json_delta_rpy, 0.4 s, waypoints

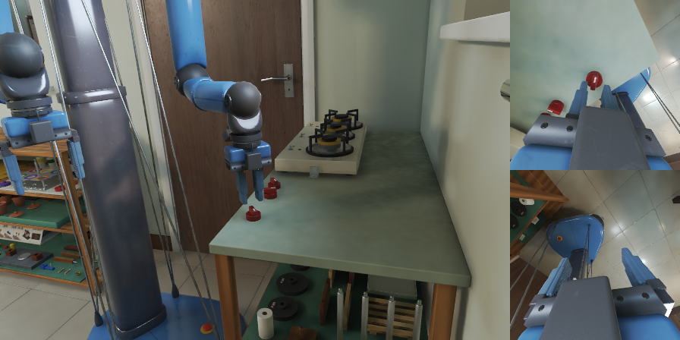R 215 -220 175, 0 0 -100, 0 -100 0, 94. L 369 142 57, 0 0 -100, -38 -92 0, 28. Base. Camera 957 -358 384, -71 63 -32, 68 73 -7

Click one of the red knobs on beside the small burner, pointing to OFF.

{"right": {"position": {"x": -0.1, "y": 0.2, "z": 0.1}}, "left": {"position": {"x": -0.2, "y": 2.1, "z": -30.0}, "rotation": {"roll": -0.1, "pitch": 0.0, "yaw": -1.4}}, "base": {"forward": -0.1, "left": 0.1, "turn_left": 0.0}}
